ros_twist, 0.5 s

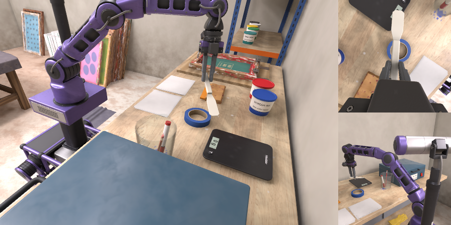R 626 150 184, 8 -14 -99, -87 -49 0, 19. Camera 763 -552 493, -31 76 -57, 91 41 5

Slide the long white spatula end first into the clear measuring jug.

twist: {linear: {x: -0.151, y: -0.135, z: 0.145}, angular: {x: 0.70, y: 0.22, z: -0.72}}
gripper: {position: 0.000}
